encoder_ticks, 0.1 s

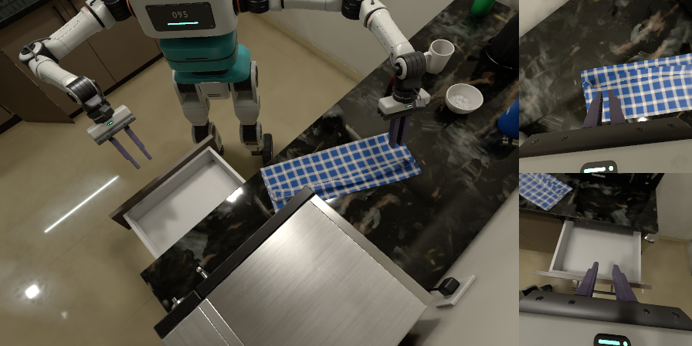R joints 82 48 -74 104 -99 69 11, 554 -126 1036, 39 38 -84, 71 -71 0, 34. L joints 98 80 -96 64 -90 75 0, 479 670 1001, 30 8 -95, 29 -96 1, 14. Torso joints 399. Camera 1028 339 1900, -44 -9 -89, -4 100 -9
2978,2590,1207,3236,916,2828,2177,34,3168,2962,961,2774,1028,2902,2048,14,399

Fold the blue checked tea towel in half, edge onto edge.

2978,2589,1207,3236,916,2828,2178,34,3114,2953,950,2693,1072,2844,1972,14,399
